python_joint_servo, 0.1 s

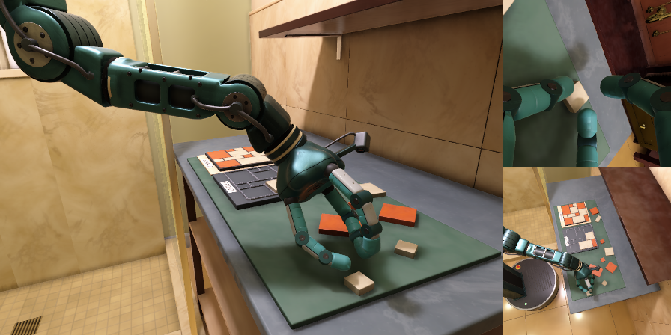R joints 35 16 63 6 -37 91, 469 -364 51, 7 -76 -64, -83 -40 38, 28, tips 0 -22 153, 19 11 152, -19 11 153. Torso joints 812. Base. Camera 212 -599 271, 43 85 -31, 89 -46 -5
arm.servo_j([0.603, 0.285, 1.103, 0.106, -0.650, 1.594])
arm.gripper.move(0.028)
arm.move_thumb(0.000, -0.022, 0.153)
arm.move_index(0.019, 0.011, 0.152)
arm.move_middle(-0.019, 0.011, 0.153)
torso.move(0.812)
base.move(0.000, 0.000, 0.000)

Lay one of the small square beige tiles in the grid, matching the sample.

arm.servo_j([0.594, 0.325, 1.025, 0.010, -0.607, 1.735])
arm.move_thumb(0.000, -0.022, 0.152)
arm.move_index(0.019, 0.011, 0.153)
